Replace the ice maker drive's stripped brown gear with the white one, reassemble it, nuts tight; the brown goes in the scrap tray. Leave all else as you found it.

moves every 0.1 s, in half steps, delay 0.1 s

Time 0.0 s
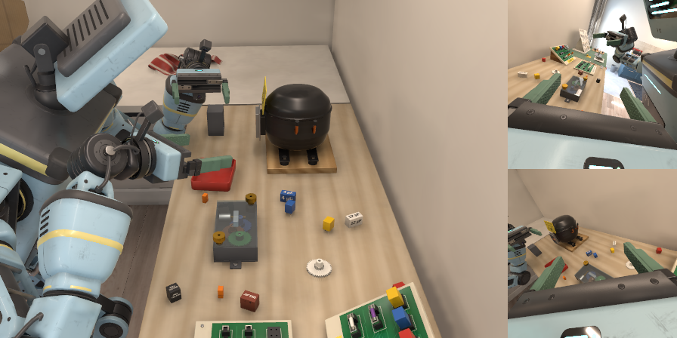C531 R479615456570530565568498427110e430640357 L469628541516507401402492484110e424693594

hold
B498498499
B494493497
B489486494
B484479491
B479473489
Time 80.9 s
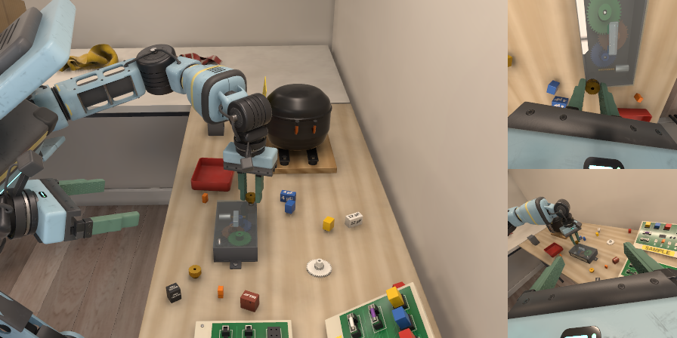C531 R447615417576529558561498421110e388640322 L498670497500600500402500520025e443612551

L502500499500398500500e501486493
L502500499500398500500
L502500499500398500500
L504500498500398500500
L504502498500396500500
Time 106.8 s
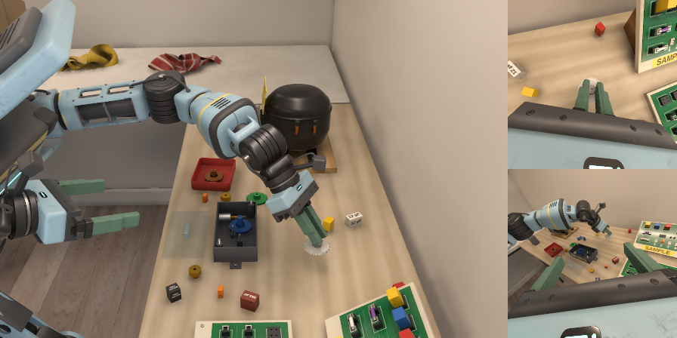C531 R447615417576529558561498421110e388640322 L531662453552580470451500413012e450619525

L413486550500498500500
L410496552501498502500
L410500552501498502500
L412502551499496503500e465484578
L412502551
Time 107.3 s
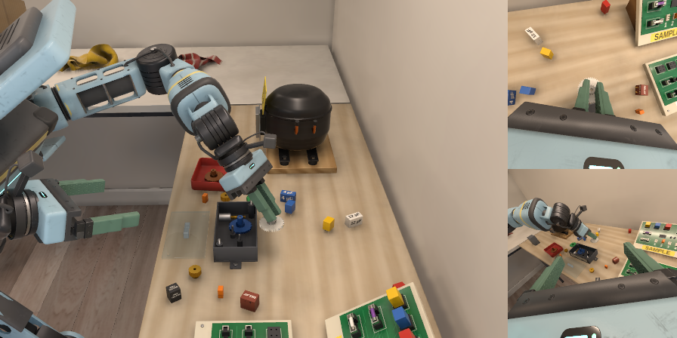C531 R447615417576529558561498421110e388640322 L508659467553580472453500412012e444611548

L416504547501498502500
L432518539
L451530527500498500500
L475536513
L491530505
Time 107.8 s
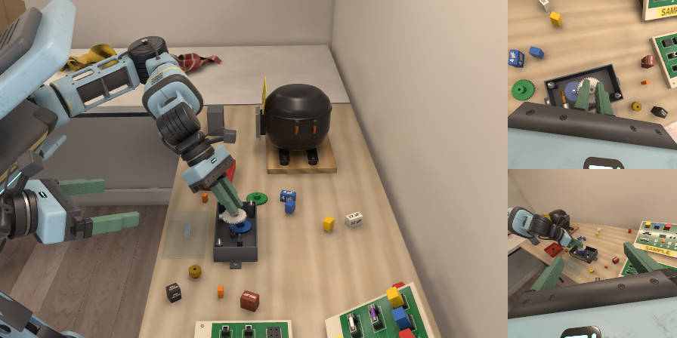C531 R447615417576530558561498421110e388640322 L490663477554580473455500411012e436611564

L498518501
hold
hold
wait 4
L500502500
L500508500
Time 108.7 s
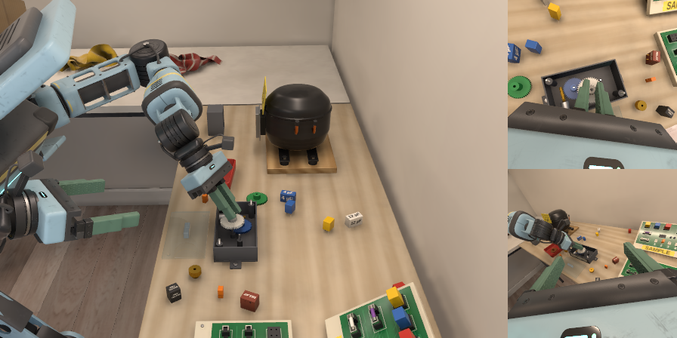C531 R447615417576530558561498421110e388640322 L489666477554580473455500411012e436613565

L500512500e501496497
L500510500e502496495
L500510500
L500512500
L500510500
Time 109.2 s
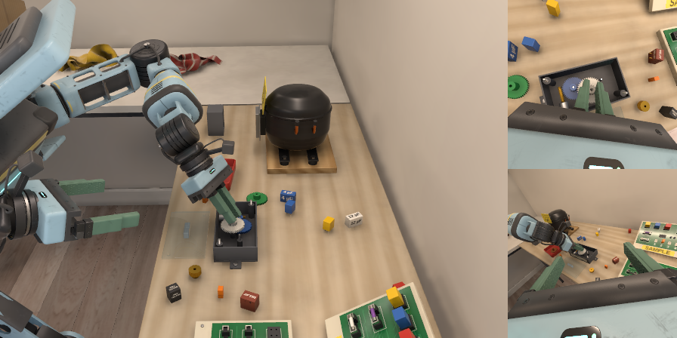C531 R447615417576530558561498421110e388640322 L490669477554580473455500411012e436613564

L500510500
L500510500
L500510500
L500510500
L500510500
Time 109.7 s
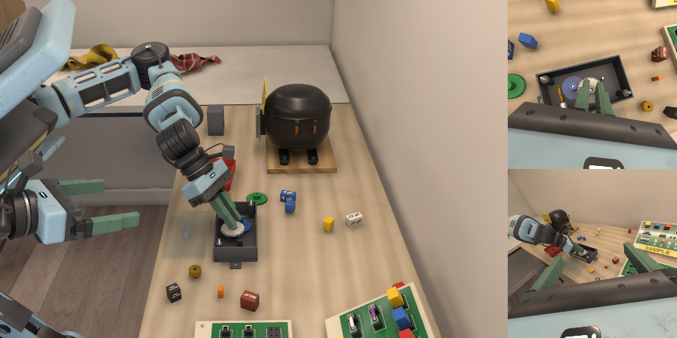C531 R447615417576530558561498421110e388640322 L490672477554580473455500411012e436615564

L500510500
L500510500
L500510500500500500515
hold
hold
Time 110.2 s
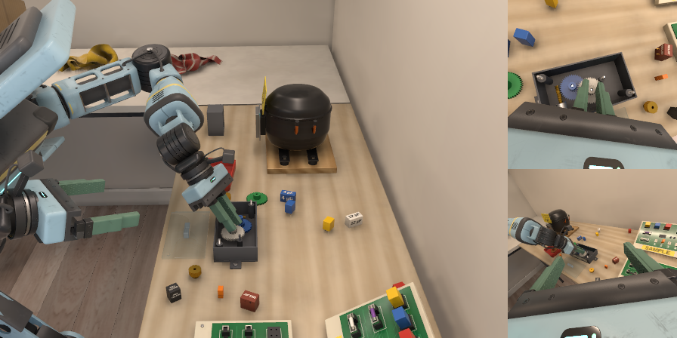C531 R447615417576530558561498421110e388640322 L490675477554580473455500411022e437616564

hold
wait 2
L500476500
L501452506501498502500
L512440532501492502500
L523444560501486502513e472474530
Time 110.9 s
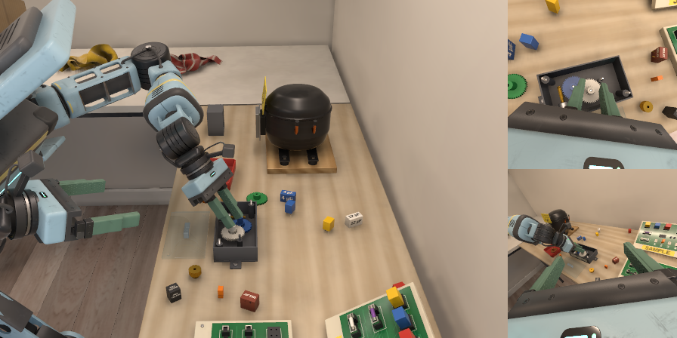C531 R447615417576530558561498421110e388640322 L490670478553580473455500410027e436614565

L531466583502482504500e466484539
L536488598502478504500e465500542
L539500604502476504500
L537502600502478504500
L529512584501480502500
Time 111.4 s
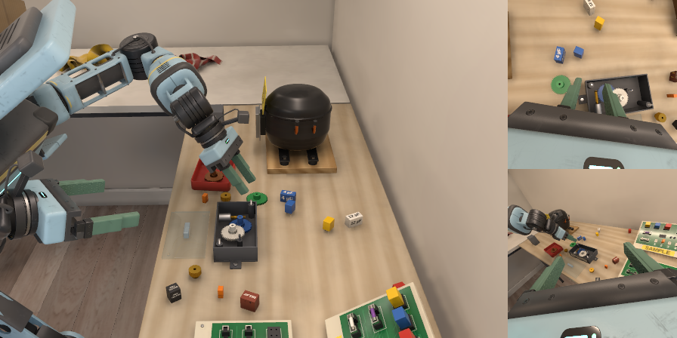C531 R447615417576530558561498421110e388640322 L498662500555582484472500404040e427612575

L523522563502484499500
L514530538
L505530513500498500500
L502518504500498500500e500500500
hold
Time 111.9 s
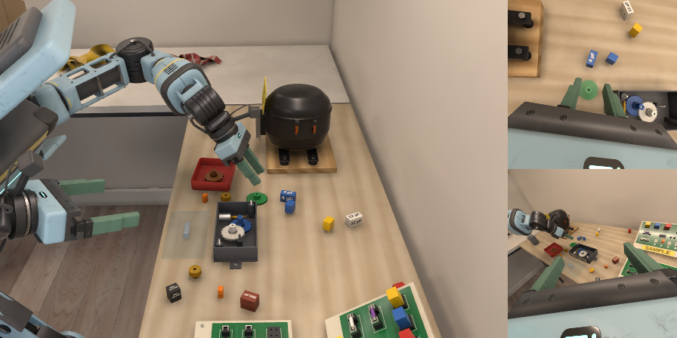C531 R447615417576530558561498421110e388640322 L503667515556582490483500401040e423617580

hold
hold
hold
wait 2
L500516500500500500492
L500532500
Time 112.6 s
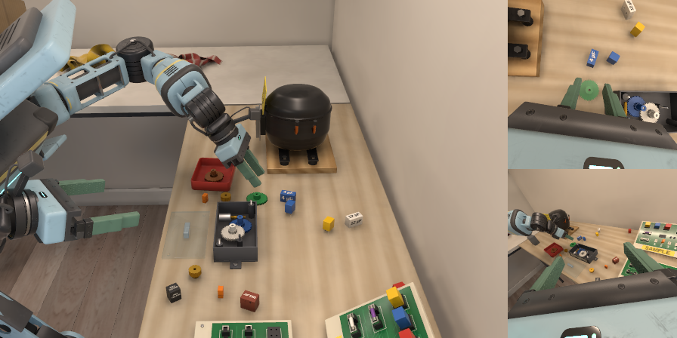C531 R447615417576530558561498421110e388640322 L503668515556582491484500401040e424616580

L500542500
L500542500
L500534500
L498524501
L500512500
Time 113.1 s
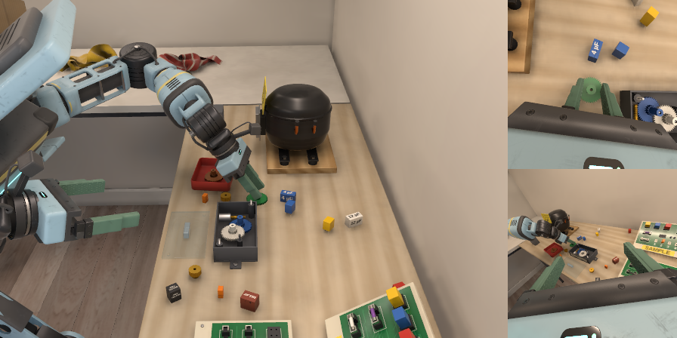C531 R447615417576530558561498421110e388640322 L503678515556582491484500401032e425620579

L500504500
hold
L500500500500500500468
hold
hold
hold
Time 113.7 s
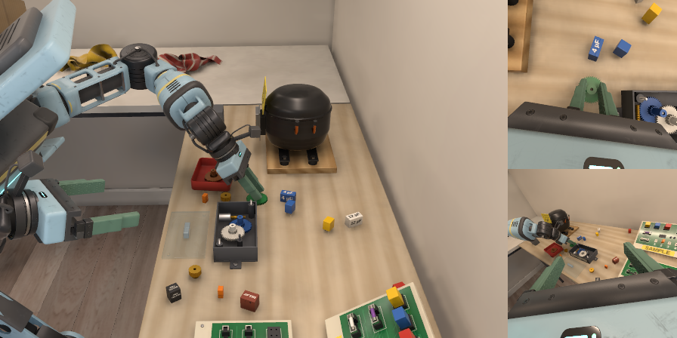C531 R447615417576530558561498421110e388640322 L503679515556582491484500401017e425621579

hold
hold
L500476500
L499448498e496476500
L498424487500504500500e496466497
L494418470501508502500e504464489
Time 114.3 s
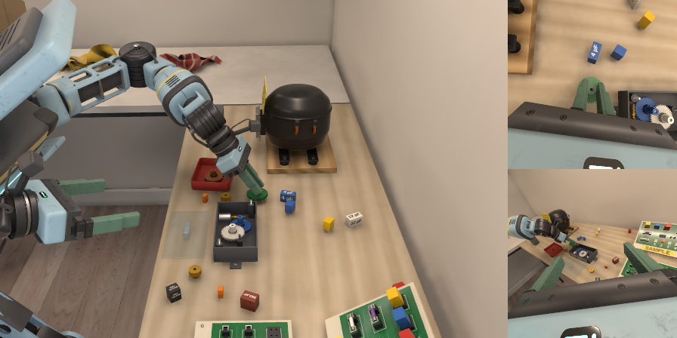C531 R447615417576530558561498421110e388640322 L503674515556582491484500401016e424618580

L486440437501514502500e519472475
L481470409501520502500e532478461
L477490393501522502500e540482451
L475498389498524501500e540486446
L476502391497524499500e537488445
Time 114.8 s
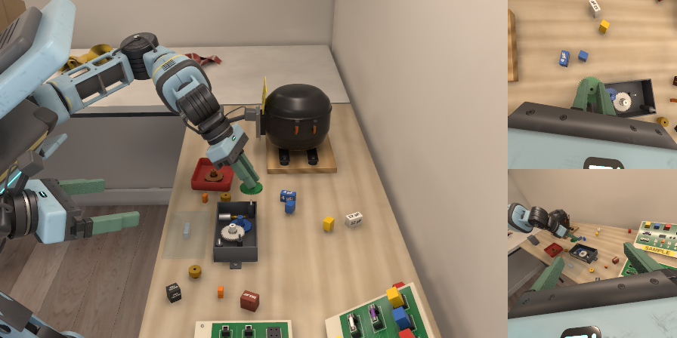C531 R447615417576529558561498421110e388640322 L500661500554583485472501404016e430611571

L477502397497522499500
L481514413499520498500
L485528436500514500500
L492532466500508500500
L496528488
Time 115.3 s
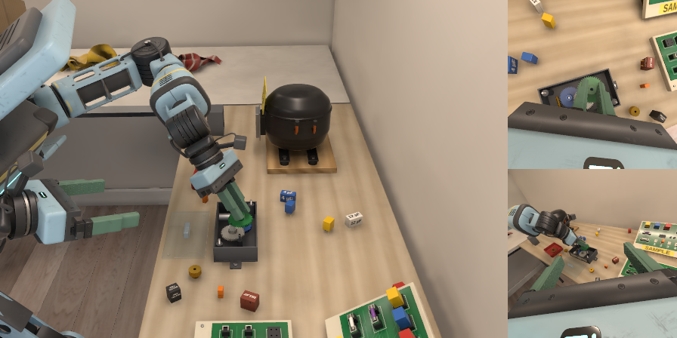C531 R447615417576530558561498421110e388640322 L494664471549583474452500412016e439610558

L500518500
hold
hold
L500500500
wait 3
L500502500
L500508500
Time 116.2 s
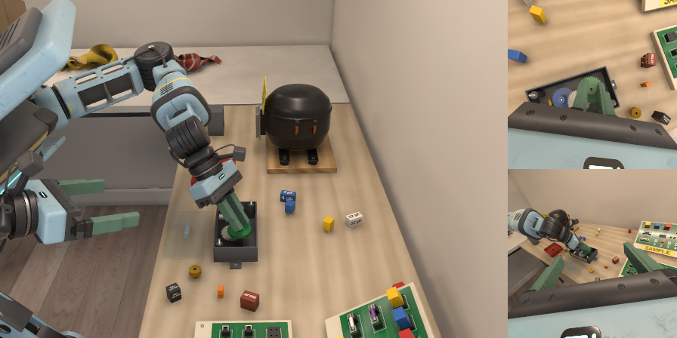C531 R447615417576530558561498421110e388640322 L493668470549583473451500413016e440612557

L498512501
L498510501
L500508500
L500510500
L500510500
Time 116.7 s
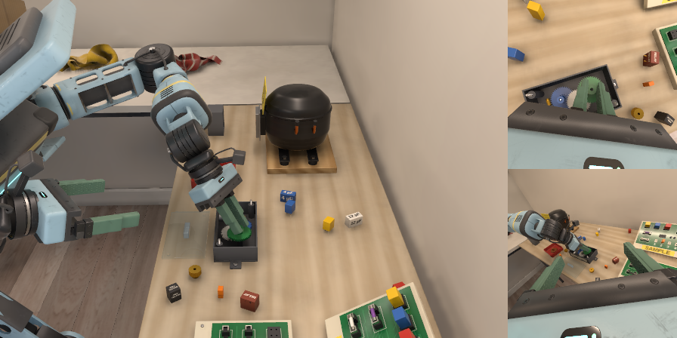C531 R447615417576530558561498421110e388640322 L493670470549583473451500413016e441614557

L500510500
L500508500
L500510500
L500510500e500498500
L500510500
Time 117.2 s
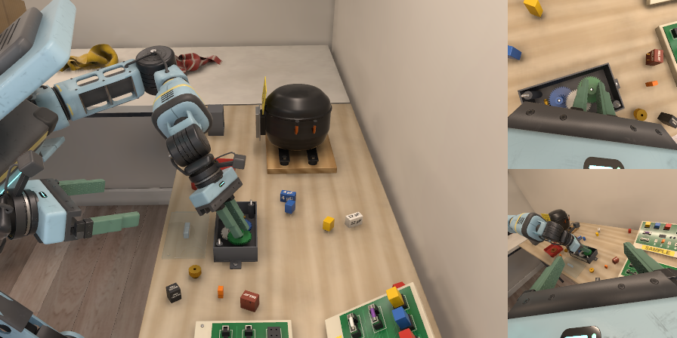C531 R447615417576530558561498421110e388640322 L493673470549583473451500413016e441615557

L500506500500500500516
hold
hold
L500500500
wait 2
L500480500
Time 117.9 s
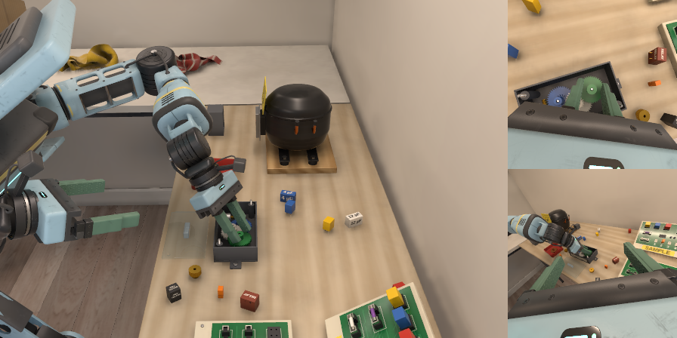C531 R447615417576530558561498421110e388640322 L493675470549583473451500413032e441615556

L496460502500498500500
L478446509499488503500
L457446517500478504526
L436462528502468504500e485464510
L421486533502460504500e488470506
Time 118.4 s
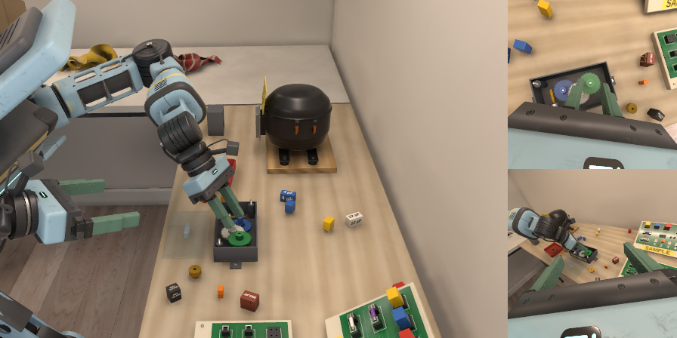C531 R447615417576530558561498421110e388640322 L490666471550583475456499410032e439610558

L415498536501456502500e490474503
L421502535503458501500
L434512529502464499500
L450522521500474500500
L474526511500486500500
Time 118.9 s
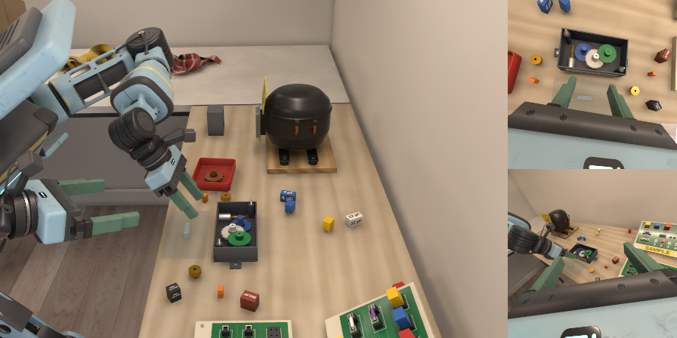C531 R447615417576529558561498421110e388640322 L468663481555584497494499400058e437604558

L489526505501494502500
L496516502
hold
hold
hold
hold
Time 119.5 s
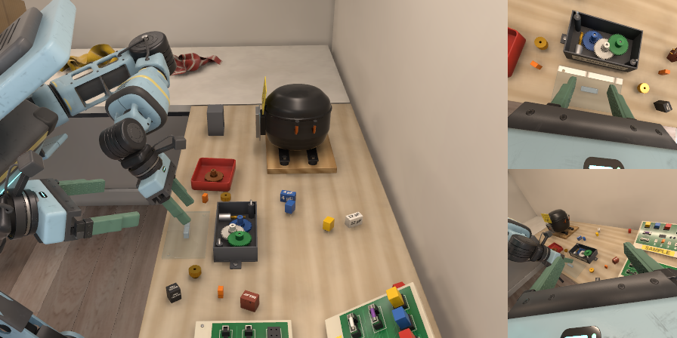C531 R447615417576530558561498421110e388640322 L464668482554584500501500400058e438606557

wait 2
L499518498500500500496
L499534498
L500544500e509518491
L500544500
L500536500
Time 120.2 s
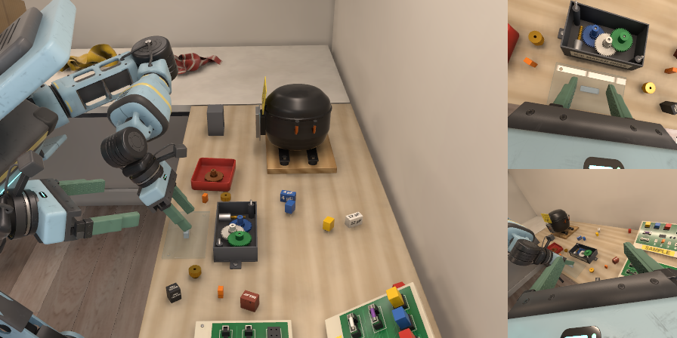C531 R447615417576530558561498421110e388640322 L464674482554584500501500400054e440609556

L500526500
L500512500
hold
hold
L500500500500500500460
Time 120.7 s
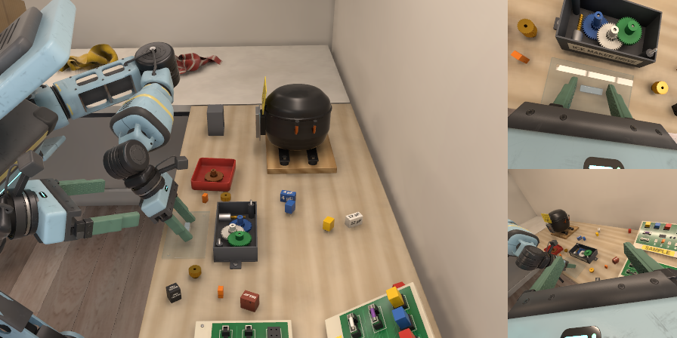C531 R447615417576530558561498421110e388640322 L464680482554584500501500400054e441613556

L500500500500500500460
L500500500500500500460
L500500500500500500490
L500500500500500500490
L500500500500500500490
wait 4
L500478500
L500452500
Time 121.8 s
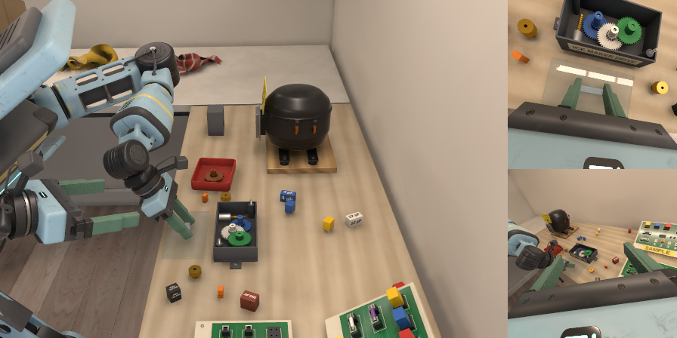C531 R447615417576530558561498421110e388640322 L464680482554584500501500400039e441613556

L502426499e484458508
L509414500e479448508
L540426495
L572452493
L593478489
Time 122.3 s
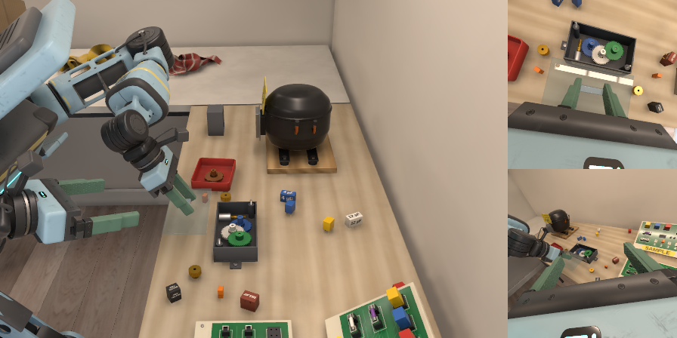C531 R447615417576529558561498421110e388640322 L467662482554584500501499400039e437603557

L596494490e512508480
L583508492501500497500e513506478
L563518493
L538526494
L515528499
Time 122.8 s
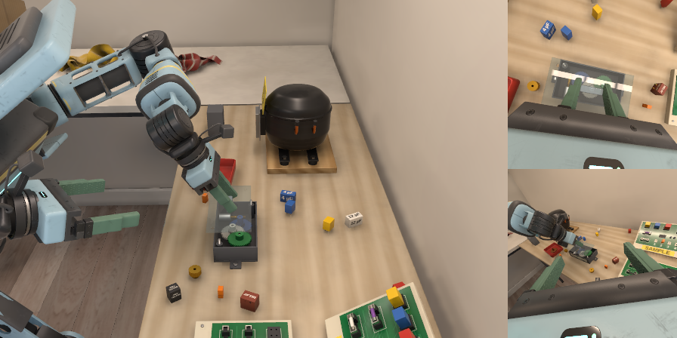C531 R447615417576529558561498421110e388640322 L490661479554584501501500400039e440605553

L503516501
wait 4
L500500500
hold
hold
L500502500
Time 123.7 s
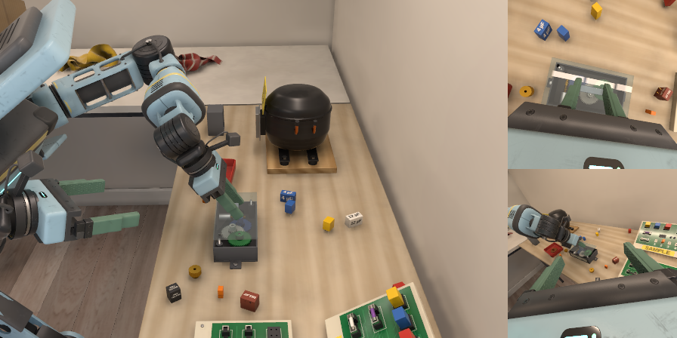C531 R447615417576530558561498421110e388640322 L492664479555584501501500400039e441607552

L497508499
L497512499
L500510500
L500508500
L500510500
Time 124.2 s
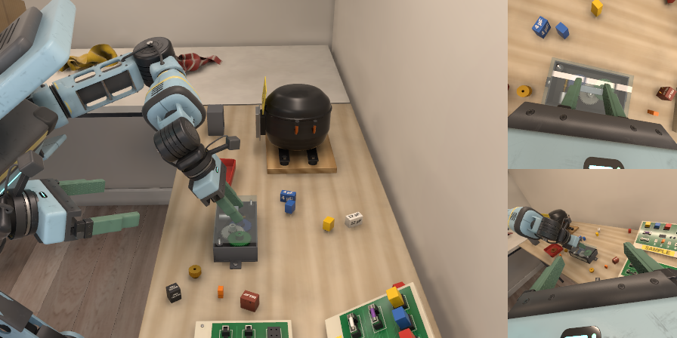C531 R447615417576530558561498421110e388640322 L492667479555584501501500400039e442608552

L500510500
L500510500
L500510500
L498510501
L498508501500500500515
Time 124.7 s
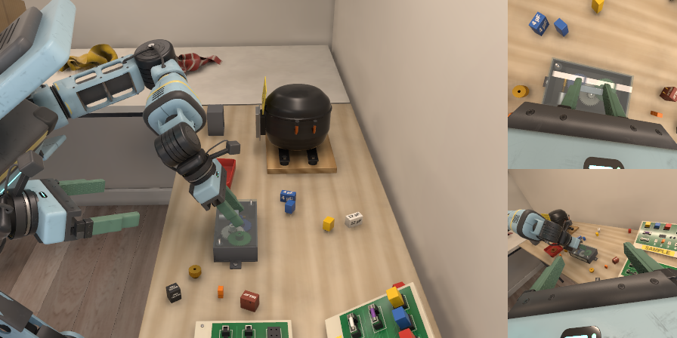C531 R447615417576530558561498421110e388640322 L492669479555584501501500400039e442610552

hold
hold
hold
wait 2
L498480496501502502500
L495460491503506505490
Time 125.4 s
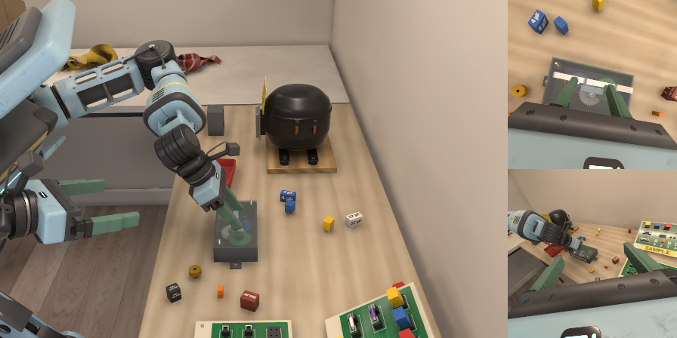C531 R447615417576530558561498421110e388640322 L492670479555584501501500400054e442610552

L482454473512520514500
L468460454520538526500e506462454
L458476438522548531500
L453492434522554534500
L453502434518556536500
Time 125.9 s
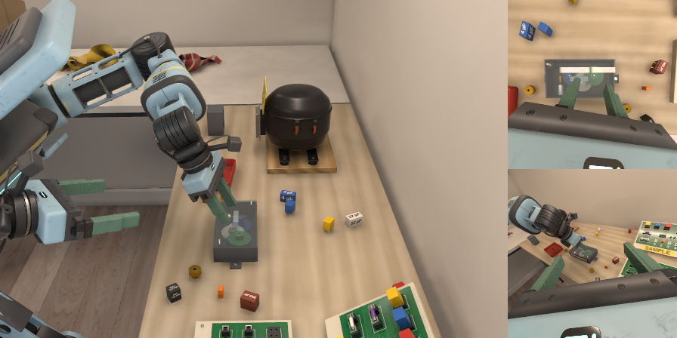C531 R447616417576530558561498421110e388640322 L487661472542591500480509402044e443603544

L453504434515558535500
L454508436511556535500
L457516441507554532500
L466532455504542525500
L477544471499528516500
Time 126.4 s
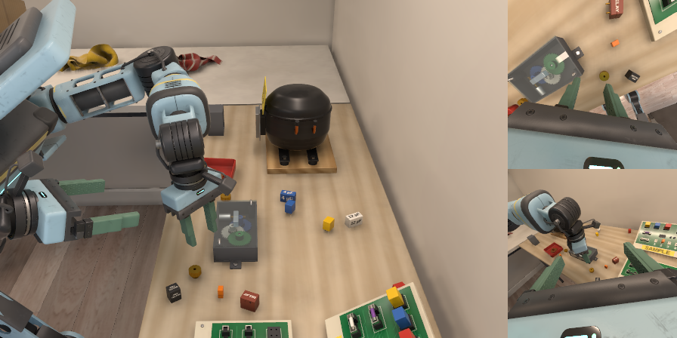C531 R447615417576530558561498421110e388640322 L473662452508600500427506431044e448606526

L488542486499514507500
L497530495499504503500
L499516498
hold
hold
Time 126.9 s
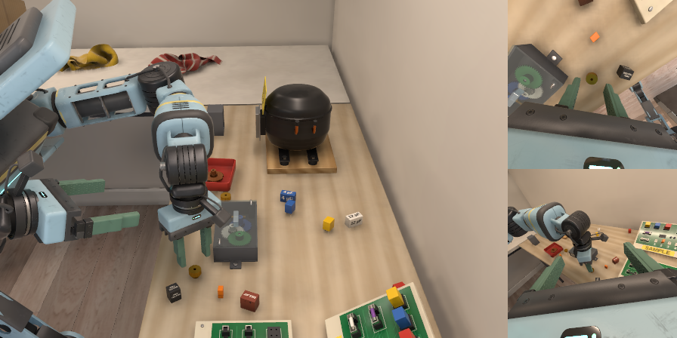C531 R447615417576530558561498421110e388640322 L469671448499600500419499442044e449613522

hold
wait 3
L501514502502482499496
L501530502502464499500
L498538501500456500500e502508499
L498538501500454500500
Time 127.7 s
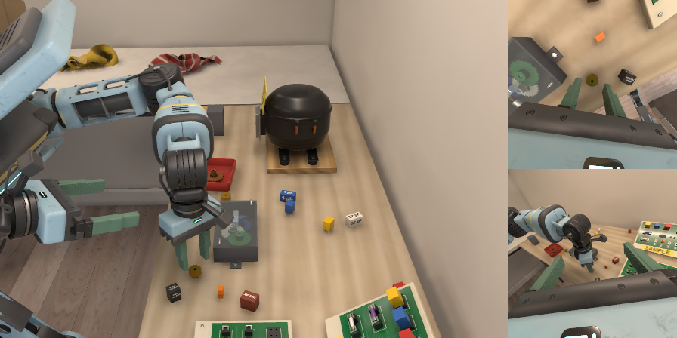C531 R447615417576530558561498421110e388640322 L470675448500600500427500431040e450614522

L498530501500460500500
L498524501500472500500
L501512502500486500500
L500504500500496500481
hold
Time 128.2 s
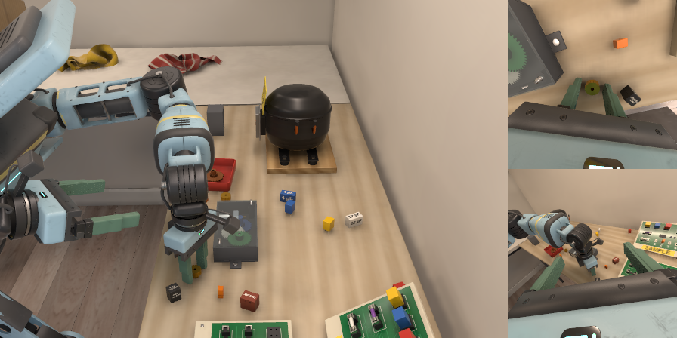C531 R447616417576530558561498421110e388640322 L469682448500600500451500413040e450616522

hold
hold
hold
L500498500500500500495
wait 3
L501478502
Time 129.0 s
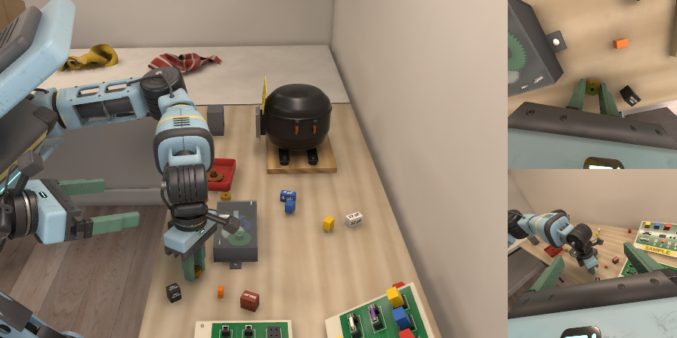C531 R447615417576530558561498421110e388640322 L469682448500600500451500413025e450616522

L501452502500498500500
L504424504500486500500
L509414509501470502500
L516432519501440502500
L524460526502410499500e489466514
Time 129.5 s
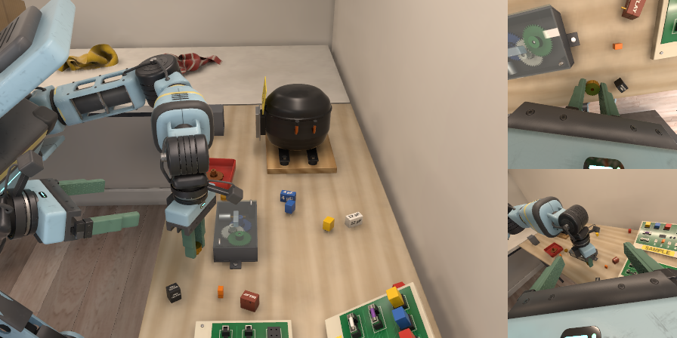C531 R447615417576529558561498421110e388640322 L471665450500600500467500406025e449609523

L526482529502398499500e491474513
L528492529500398500500e492480515
L526498529501398502500
L525502528503400501500
L523510524502414499500
